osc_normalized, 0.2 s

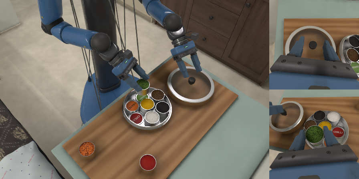R 411 -45 900, 66 44 -61, 56 -83 0, 56. L 453 178 888, 79 1 -61, 2 -100 0, 58. Camera 897 -353 1613, -53 30 -80, 48 88 1

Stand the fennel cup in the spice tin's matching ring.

[-0.007, 0.021, -0.001, 0.000, -0.001, 0.013, 0.05, 0.000, 0.000, 0.000, 0.000, 0.000, 0.000, -0.23]
